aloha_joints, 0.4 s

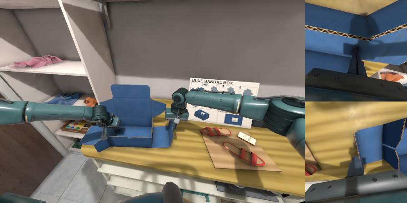R joints 89 16 -102 77 93 -76 53, 514 -44 91, 1 3 -100, -13 99 3, 0. L joints 96 59 -122 108 -120 52 -112, 491 303 48, 39 4 -92, -8 100 0, 2. Torso joints 395. Base. Head 9 35. Camera 115 13 539, 81 13 -58, 15 -99 0
[1.670, 1.033, -2.134, 1.893, -2.101, 0.908, -1.961, 0.02, 1.561, 0.284, -1.788, 1.346, 1.624, -1.322, 0.927, 0.00, 0.395, 0.000, 0.000, 0.000, 0.154, 0.615]

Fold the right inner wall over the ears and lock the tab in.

[1.658, 1.021, -2.140, 1.875, -2.082, 0.896, -1.982, 0.00, 1.550, 0.293, -1.684, 1.356, 1.720, -1.245, 0.904, 0.44, 0.396, 0.000, 0.000, 0.000, 0.154, 0.615]
